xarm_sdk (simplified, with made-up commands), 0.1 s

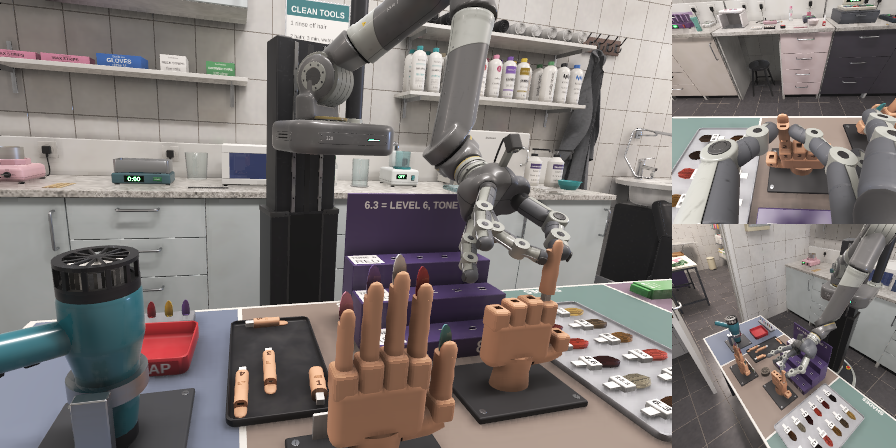R 685 53 204, 88 -15 -44, -20 -97 -9, 13, tips 0 -20 176, 30 107 170, 0 17 178, -30 107 170. Camera 998 -436 342, -86 45 -22, 45 89 5
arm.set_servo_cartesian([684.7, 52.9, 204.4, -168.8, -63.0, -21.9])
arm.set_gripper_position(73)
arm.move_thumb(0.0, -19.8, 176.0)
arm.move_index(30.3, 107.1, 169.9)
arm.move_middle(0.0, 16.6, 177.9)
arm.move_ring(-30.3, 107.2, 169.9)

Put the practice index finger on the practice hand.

arm.set_servo_cartesian([684.8, 53.0, 200.4, -168.8, -63.0, -21.9])
arm.set_gripper_position(0)
arm.move_thumb(0.0, -15.9, 174.7)
arm.move_index(30.3, 106.7, 170.4)
arm.move_middle(0.0, 10.5, 175.8)
arm.move_ring(-30.3, 106.7, 170.4)
